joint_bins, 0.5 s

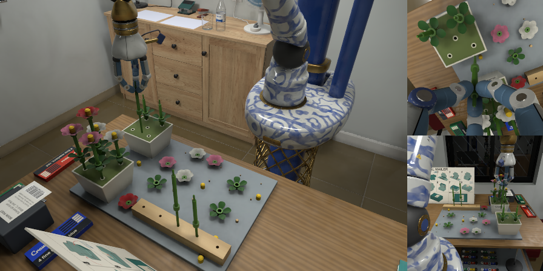R joints 8 30 -42 84 21 74 -89, 457 -291 1049, 0 0 -100, 80 61 0, 5, tips 0 -11 146, 8 5 147, -9 5 146. Torso joints 522. Base. Camera 968 263 1426, -67 -44 -60, -54 84 -1

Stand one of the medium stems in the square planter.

158 141 132 113 134 131 105 0 128 129 127 127 127 127 129 128 128 128 128 128 128
